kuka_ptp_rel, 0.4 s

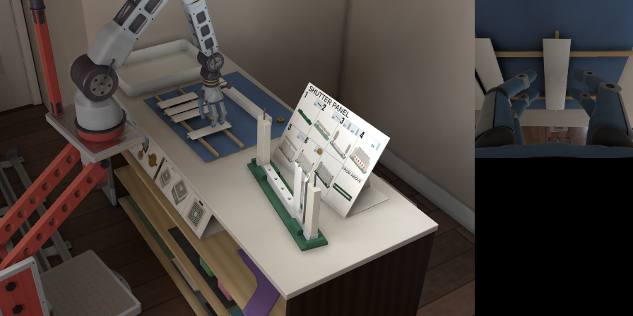R joints 7 40 125 0 15 89, 669 -56 69, 0 0 -100, -10 -100 0, 54, tips 19 -35 146, 18 35 147, -18 35 147, -18 -34 147. Torso joints 494. Base. Camera -585 -1760 1404, 51 63 -58, 78 -63 0

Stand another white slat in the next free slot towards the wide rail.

PTP_REL {A1 -0.09, A2 0.49, A3 -0.16, A4 -0.48, A5 -0.18, A6 0.51}
GRIP(53.8)
